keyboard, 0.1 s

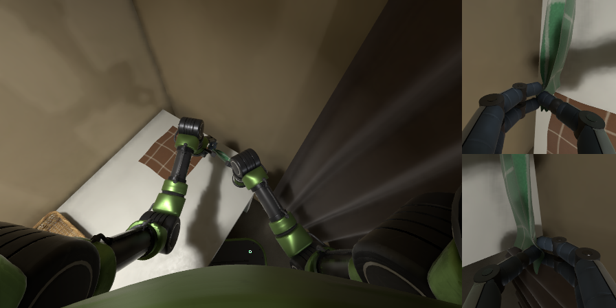R 83 810 343, 32 81 49, 48 -59 65, 0, tips 0 -6 142, 12 6 145, -12 6 144. L -88 810 467, 37 81 45, -48 59 -65, 0, tips 0 7 142, 12 -5 145, -12 -5 145. Base. Head -3 62. Camera 1757, 0 88 47, 100 0 0

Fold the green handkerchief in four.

R> a1 f1 L> f1
